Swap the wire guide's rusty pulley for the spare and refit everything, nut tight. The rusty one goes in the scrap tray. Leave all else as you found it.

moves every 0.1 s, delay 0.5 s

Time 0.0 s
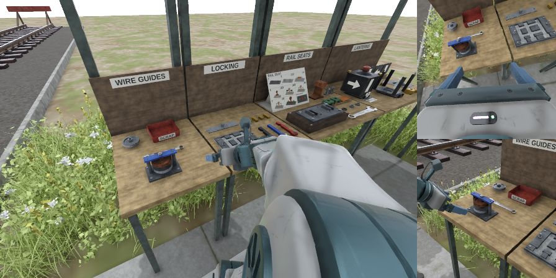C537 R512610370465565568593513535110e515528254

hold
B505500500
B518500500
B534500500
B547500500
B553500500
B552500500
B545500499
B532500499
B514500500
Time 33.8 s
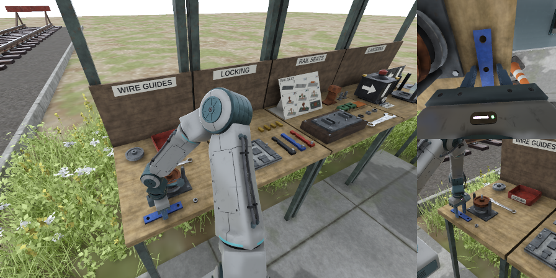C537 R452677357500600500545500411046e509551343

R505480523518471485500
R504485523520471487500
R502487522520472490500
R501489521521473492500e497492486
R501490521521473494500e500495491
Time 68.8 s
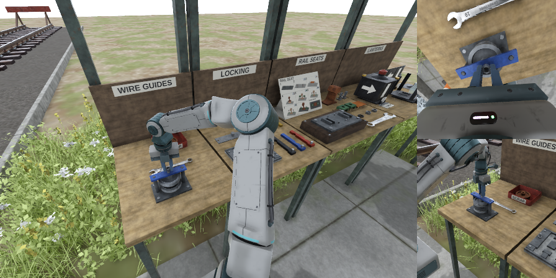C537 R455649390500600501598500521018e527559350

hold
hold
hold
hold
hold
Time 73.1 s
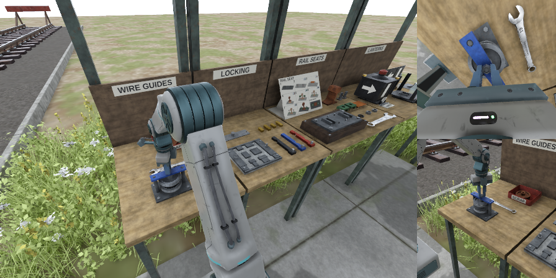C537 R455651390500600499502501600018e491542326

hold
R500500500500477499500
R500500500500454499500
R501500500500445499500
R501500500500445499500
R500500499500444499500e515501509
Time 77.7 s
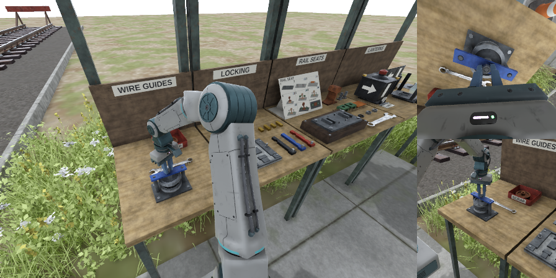C537 R455650389500600500432500426018e507545335

R500498501501556501500
R500498501501556501500
R500498501501555501500
R500498501501555501500
R500498501501553501500
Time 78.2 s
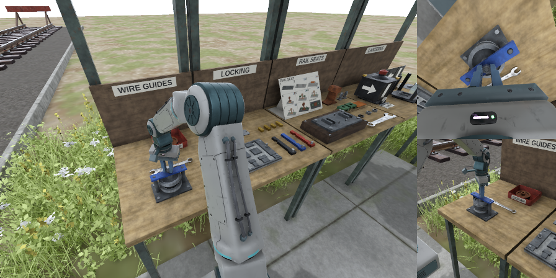C537 R455651389500600499402500519018e500543331

R500498500501539501500
R500498500501522501510e499499498
R501498500500509501509
R501499500500503500500
hold
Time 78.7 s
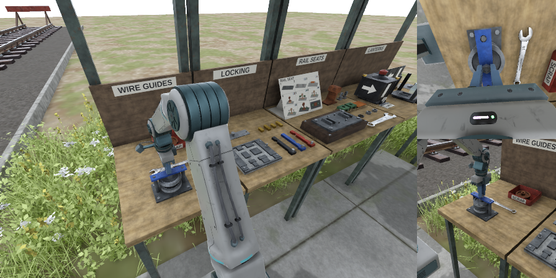C537 R455651390500600499465501594018e493542327

hold
hold
hold
hold
hold
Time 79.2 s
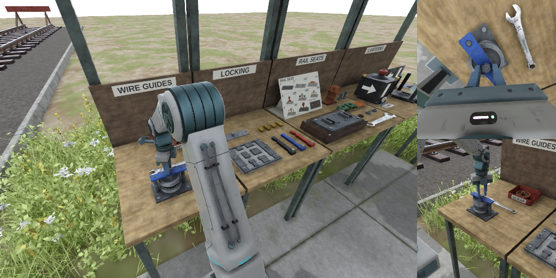C537 R455650390500600500504500600027e491542325

R500500500500477500500
R500500500500454500500
R501500500501445499500
R501500500501445499500
R500500500500444499500
R500500500500444499500e515503510
R500500500500444499500
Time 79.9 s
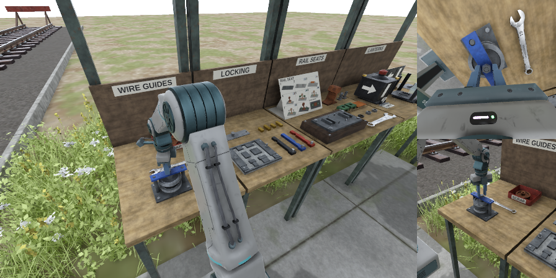C537 R455650390500600500482500598027e492542326

R501500500500445499500
R500501500500445499500
R500501500500444499500
R501500500500444499500
R500500500500444499500e516506510
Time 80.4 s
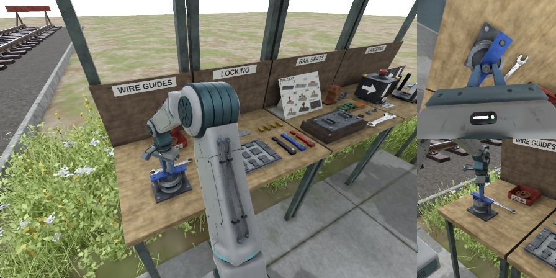C537 R455650390500600500407500536027e498542329

R500500500500445499500
R501500500500445499500
R500500500499444499500
R500501500499444499500
R500500500500445500500e517509512
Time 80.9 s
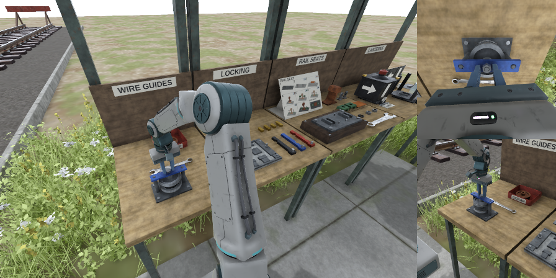C537 R455650390500600500421500439027e505544334

R501500499500445500500
R501500500500444499500
R500501501500447499500
R500500500500461500500
R500500500500478500473e508506506
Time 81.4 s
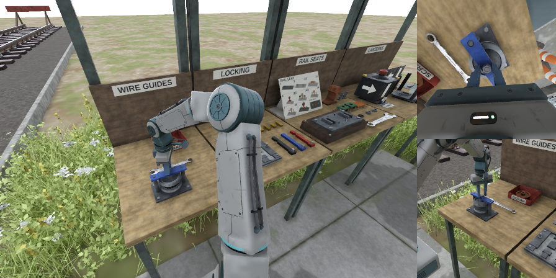C537 R455650390500600500510500401027e513548339

R500500500500491500500
hold
R500500499500500500500
R500500499500504500500
R500500499500523500500
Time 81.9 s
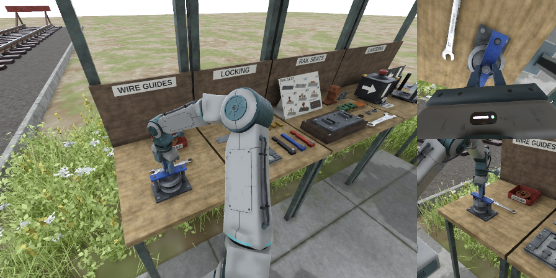C537 R455650390500600500582500443027e520553344

R500500499500545500500
R500500499500556501500
R500500499500557501500
R499500500500557501500e486492490
R499500500500557501500
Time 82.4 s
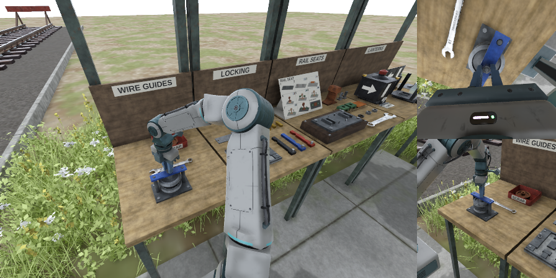C537 R455650390500600500582500442018e521554345

R499500500500557501500
R499500500500557501500
R499500501500557501500
R499500501500557501500
R499499501501557501500
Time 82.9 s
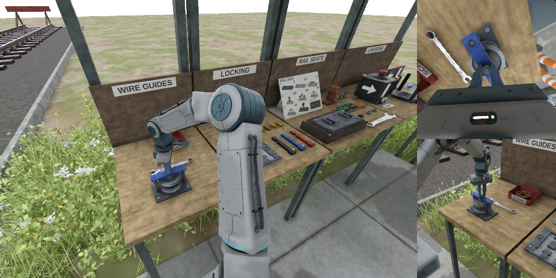C537 R455650390500600500495500400018e513548340

R499499501501557501500e488496492
R499499501501557501500
R499499501501557501500
R499499501501557501500
R499499501501557502500
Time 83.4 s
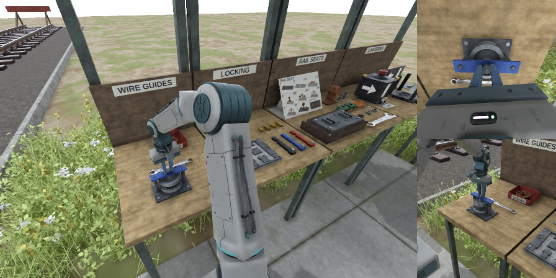C537 R455651389500600499411500454018e505544334

R499499501501557502500
R500499501500557501500
R500499501500558501500
R500499500500558501500e491499493
R500499500500557501500
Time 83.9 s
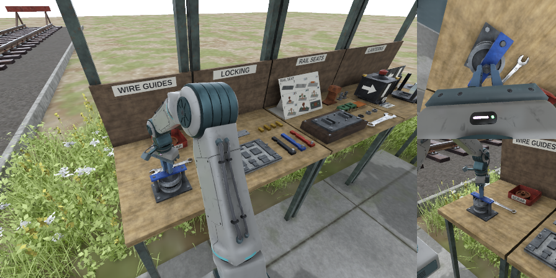C537 R455651389501600499416501554018e498543330

R500499500500554501500
R500499500501539501500
R500499499501522500510
R500499499500510500509
hold
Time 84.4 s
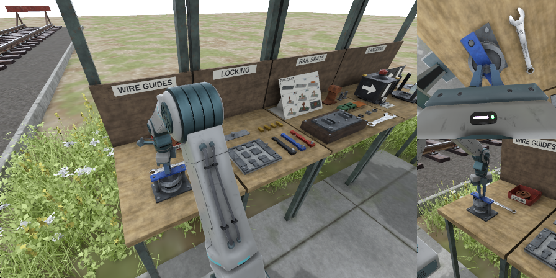C537 R455651390500600499506501600018e491542326

R500500500
hold
hold
hold
R500500500500476500500
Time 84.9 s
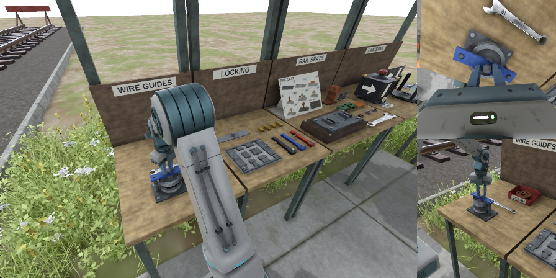C537 R455650390500600500554500584027e487542324

R500500500501452500500
R501500501501442499500
R501500500500442499500e515500509
R500500500500442499500
R501500501500442499500
R500500500500442499500
R500500500500442499500
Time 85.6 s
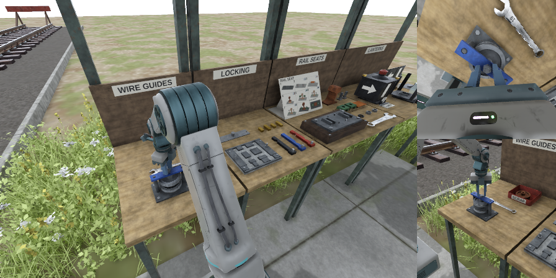C537 R455650390500600500522500597027e489542324

R501500500500441500500e516503509
R501500499500441499500
R501500500500442499500
R499500500500442499500
R500501500500442499500e516505511
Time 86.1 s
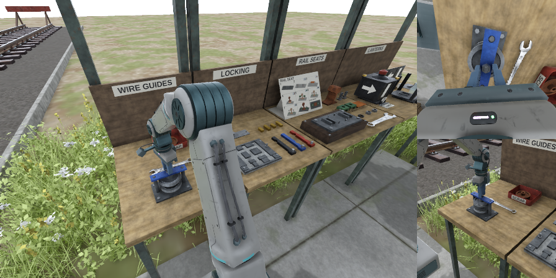C537 R455651390500600500426500567027e496542329

R501501500500442499500
R501500500500442499500
R500500500500442499500
R500500500500442499500
R501500500500442499500e518510513
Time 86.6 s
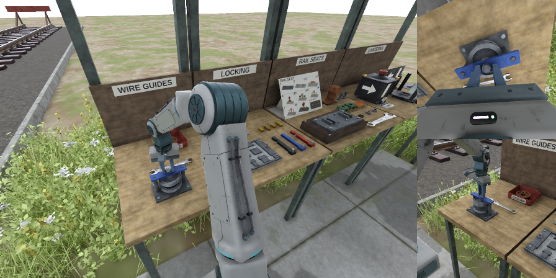C537 R455650390500600500406500467027e503544333

R500500500500441499500
R501501500499441499500
R500501500499442499500
R500500500500442499500
R500500500500442500500e517514512
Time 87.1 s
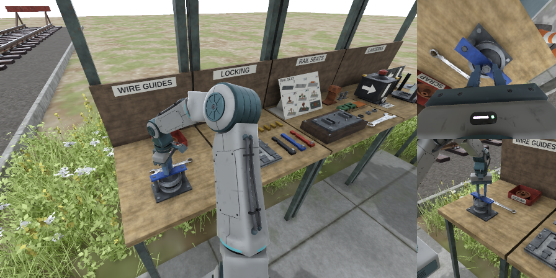C537 R455651390500600500484500401027e511547338

R500501500500445500500
R501501500500460500500
R500500500500477500473
R500499500500490499500
hold
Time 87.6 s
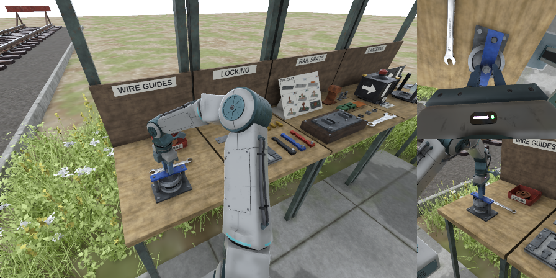C537 R455651390500600500579500439027e520553345

hold
R501500499500505500500
R501500499500524500500
R501500499500545501500e490489492
R501500499500556501500
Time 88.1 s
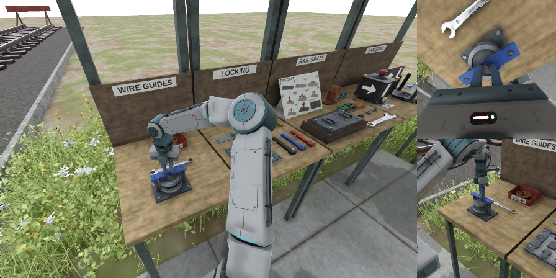C537 R455651390500600500600500496018e525558348

R501500499500559501500
R501500500500559501500
R501500500500559501500
R501500500500559501500
R500500500500558500500e485492489
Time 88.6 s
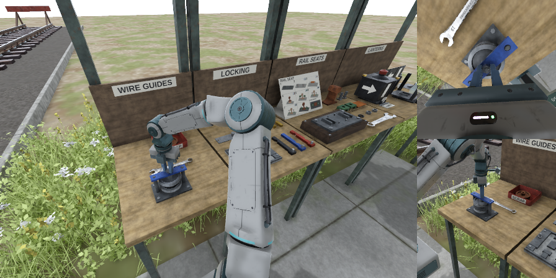C537 R455651390500600500594500465018e523555347

R500500500500558500500
R500500500500558501500
R500500500500558501500
R500500500500558501500
R500500501500557501500
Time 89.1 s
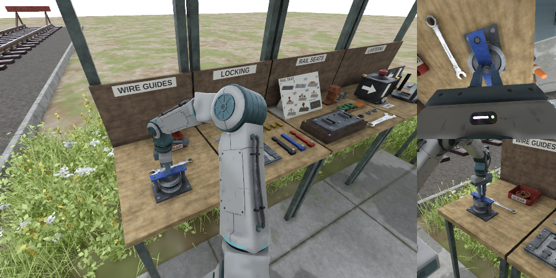C537 R455651390500600500515500401018e514549340

R500500501500557501500
R500501501500558501500e489496493
R500501501501558501500
R501501501501557501500
R501501501500557501500
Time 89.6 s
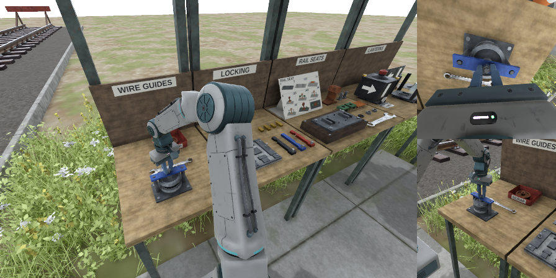C537 R455651390500600500421500439018e506545335

R501501501500558501500
R501501500500558501500
R501501500501557501500
R501501500501556501500e491499494
R501501500500550501500
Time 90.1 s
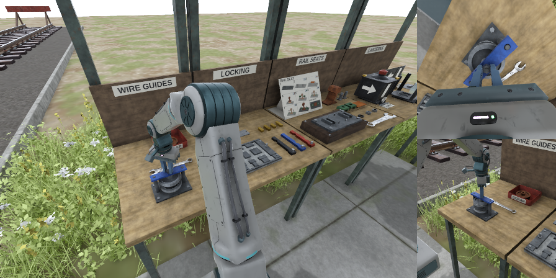C537 R455651390501600500407501538018e498543330

R501501500500541501500
R501501500500531500500
R501501500500522500500
R501501500500513500500
hold
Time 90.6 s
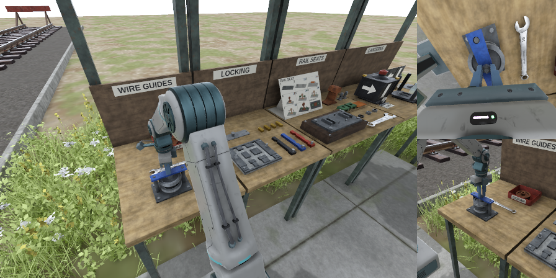C537 R455652390500600500487500599018e492542326

hold
R501501500500501500513
hold
hold
hold
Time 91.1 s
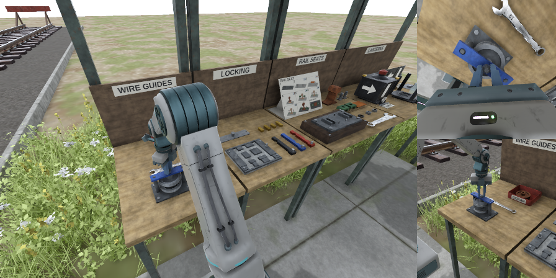C537 R455652390500600500536500593018e489542325

hold
hold
R499488501500496500500
R498477502500489500500
R496475506500475500500
